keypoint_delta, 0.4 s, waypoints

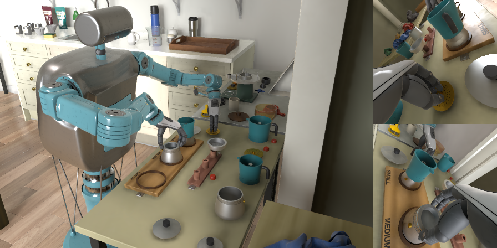R -73 656 1169, 0 100 0, 94 0 34, 60, tips 15 8 125, 24 83 126, 6 83 126. L 110 710 1415, 0 100 0, -8 0 100, 5, tips 15 -36 124, 24 -55 125, 7 -56 125. Base. Camera 740, -1 44 90, 100 2 0

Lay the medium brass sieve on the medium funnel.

R500492500494501498506501502t500497500i500504500m500504500 L497421496502500495500500504t501492498i500503499m500504499 B500500500
